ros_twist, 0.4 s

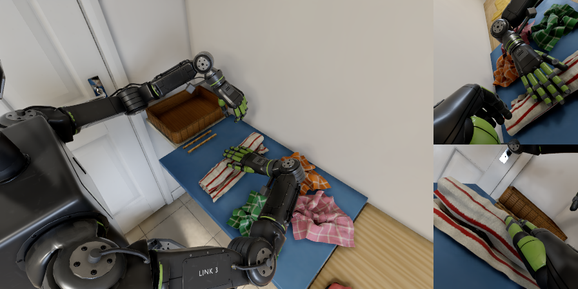R 532 -80 -8, -4 38 -92, -10 92 39, 29, tips 56 103 75, 27 143 97, 5 151 106, -18 145 98, -40 123 84. L 604 53 152, 17 4 -98, -17 98 1, 30, tips 15 -25 124, 21 -69 125, 4 -70 125, -12 -70 122, -28 -71 109. Base. Camera 150 -405 669, 44 54 -72, 75 -66 -4

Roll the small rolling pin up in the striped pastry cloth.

right_twist: {linear: {x: 0.007, y: -0.057, z: 0.008}, angular: {x: 0.00, y: 0.00, z: 0.00}}
right_gripper: {position: 0.029}
right_thumb: {thumb_x: -0.001, thumb_y: 0.003, thumb_z: -0.001}
right_index: {index_x: 0.000, index_y: 0.000, index_z: 0.000}
right_middle: {middle_x: -0.002, middle_y: 0.009, middle_z: -0.014}
right_ring: {ring_x: 0.000, ring_y: 0.000, ring_z: 0.000}
right_little: {little_x: 0.000, little_y: 0.000, little_z: 0.000}
left_twist: {linear: {x: 0.000, y: 0.000, z: 0.000}, angular: {x: 0.00, y: 0.00, z: 0.00}}
left_gripper: {position: 0.030}
left_thumb: {thumb_x: 0.000, thumb_y: 0.000, thumb_z: 0.000}
left_index: {index_x: 0.000, index_y: 0.000, index_z: 0.000}
left_middle: {middle_x: 0.000, middle_y: 0.000, middle_z: 0.000}
left_ring: {ring_x: 0.000, ring_y: 0.000, ring_z: 0.000}
left_little: {little_x: 0.000, little_y: 0.000, little_z: 0.000}
cmd_vel: {linear: {x: 0.000, y: 0.000}, angular: {z: 0.000}}
